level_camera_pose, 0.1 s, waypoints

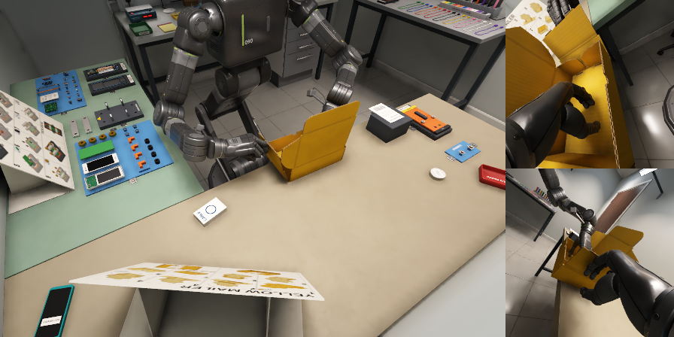R 13 639 666, 54 83 17, 79 -56 25, 23, tips 15 28 125, 23 65 126, 6 66 125, -10 40 66, -22 39 59. L 214 706 763, 1 100 0, 68 -1 73, 35, tips 15 -22 125, 23 -71 126, 6 -73 126, -10 -40 67, -22 -39 59. Base. Camera 1524, 0 73 69, 100 1 0
R503660416554583517579444525023t500500500i500500500m500500500r500500500l500500500 L554676441501600500568499573035t500500500i500500500m500500500r500500500l500500500 B500500500

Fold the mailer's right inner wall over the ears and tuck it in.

R513657421554582517578443525023r500500499 L554680442501600502568498573041t500502501i500493501m500501500r500500499l501499499
